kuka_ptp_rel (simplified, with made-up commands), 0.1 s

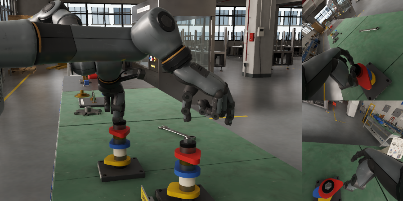R joints 52 102 -47 109 77 -63 75, 599 -452 239, 13 22 -97, 77 -64 -4, 48, tips 17 2 123, 27 90 125, 6 43 75, -13 40 67. L joints 125 7 -99 81 116 -100 162, 469 -127 164, 0 0 -100, -26 -97 0, 12, tips 17 -26 108, 26 -67 109, 6 -43 75, -13 -40 67. Torso joints 628. Base. Camera 274 -1059 415, 30 93 -20, 95 -31 0

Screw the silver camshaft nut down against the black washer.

R: PTP_REL {A1 -0.03, A2 0.16, A3 0.02, A4 0.14, A5 0.06, A6 0.05, A7 0.05}
R: GRIP(47.5)
L: PTP_REL {A1 0.19, A2 0.55, A3 0.02, A4 1.51, A5 -0.99, A6 0.78, A7 -0.97}
L: GRIP(9.7)
L: SET_index({index_x 0.0, index_y 4.0, index_z 0.0})
